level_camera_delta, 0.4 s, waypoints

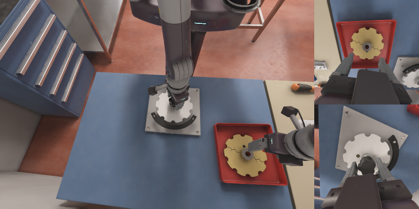R 45 550 256, 0 100 0, 43 0 -90, 58. L 328 505 48, 0 100 0, -97 0 25, 76. Base. Camera 1498, -5 92 40, 100 6 0

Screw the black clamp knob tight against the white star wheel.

R500500500499439500500 L500500500501500500500
